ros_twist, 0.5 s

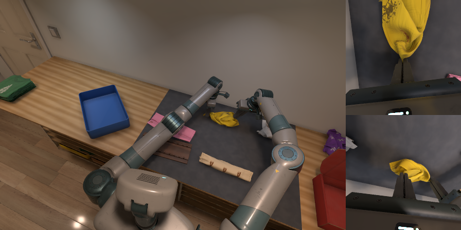R 828 -117 984, 20 32 -93, -47 86 19, 2. L 811 56 916, 1 0 -100, -92 -38 -1, 3. Base. Camera -41 -122 1820, 60 30 -74, 49 -87 3

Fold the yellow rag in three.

right_twist: {linear: {x: -0.024, y: -0.054, z: 0.107}, angular: {x: -0.27, y: -0.31, z: 0.51}}
right_gripper: {position: 0.000}
left_twist: {linear: {x: -0.013, y: -0.020, z: 0.133}, angular: {x: 0.01, y: -0.28, z: -0.18}}
left_gripper: {position: 0.000}
cmd_vel: {linear: {x: 0.000, y: 0.000}, angular: {z: 0.000}}
